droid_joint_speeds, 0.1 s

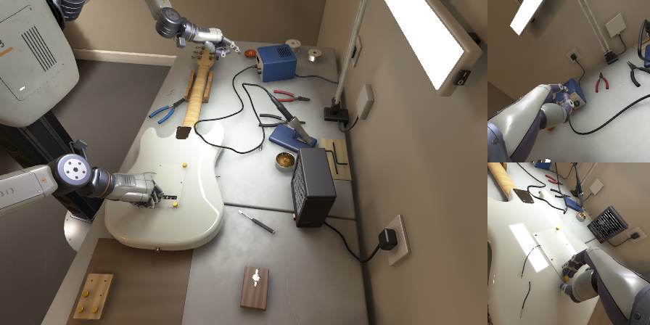R joints 105 50 -134 129 36 -36 67, 434 -139 80, 0 -1 -100, 76 65 -1, 17, tips 15 31 124, 24 63 125, 7 63 126, -10 40 66, -22 40 59. L joints 44 99 -76 135 5 -63 106, 429 464 138, 32 20 -93, -79 -48 -37, 0, tips 33 -78 94, 29 -110 121, 5 -40 64, -10 -37 59, -22 -37 54. Torso joints 640. Base. Camera 791 -405 716, -19 58 -79, 95 31 0

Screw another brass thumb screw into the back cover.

[0.33, -0.18, -0.44, -0.16, 0.34, 0.66, -0.57, 0.82, 0.000, 0.000, 0.000, 0.000, 0.000, 0.000, 0.000, 0.000, 0.000, 0.000, 0.000, 0.000, 0.000, 0.000, 0.000, 0.00, 0.00, 0.00, 0.02, 0.00, -0.03, 0.00, 1.00, 0.000, 0.000, 0.000, 0.000, 0.000, 0.000, 0.000, 0.000, 0.000, 0.000, 0.000, 0.000, 0.000, 0.000, 0.000, 0.001, 0.000, 0.000, 0.00]
